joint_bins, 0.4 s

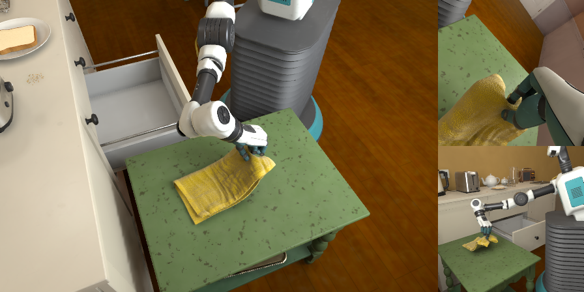R joints 86 -18 18 -151 103 53, 594 138 652, 6 15 -99, -81 58 4, 2, tips 14 32 125, 16 52 126, 6 45 63, -10 43 56, -22 42 51. Torso joints 97. Camera 1096 311 1383, -53 -29 -80, -48 88 0

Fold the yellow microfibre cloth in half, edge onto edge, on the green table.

118 139 166 148 146 155 0 128 128 128 128 128 128 128 128 128 128 128 128 128 128 128 128
